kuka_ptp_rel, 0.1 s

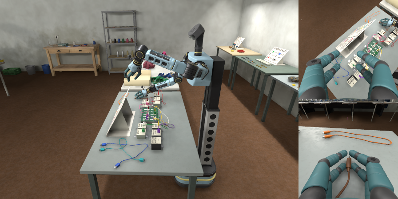R joints 16 22 -6 50 107 -17 1, 632 -367 28, 90 13 -41, 14 -99 0, 2, tips 19 -9 131, 19 9 131, -19 14 132, -19 -13 132. L joints 123 63 -103 72 -61 82 -124, 572 363 503, 39 -40 -83, -71 -71 0, 40, tips 19 28 131, 19 -28 131, -19 -28 131, -19 28 131. Torso joints 810. Base. Camera 393 1538 888, 4 -90 -43, -100 -4 -2

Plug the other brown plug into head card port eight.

R: PTP_REL {A1 -0.60, A2 1.67, A3 -2.13, A4 2.18, A5 -1.18, A6 1.28, A7 4.00}
R: GRIP(3.1)
R: SET_ring({ring_x 0.0, ring_y 1.3, ring_z 0.2})
L: PTP_REL {A1 0.05, A2 0.08, A3 0.01, A4 0.12, A5 -0.02, A6 0.01, A7 0.04}
L: GRIP(39.3)
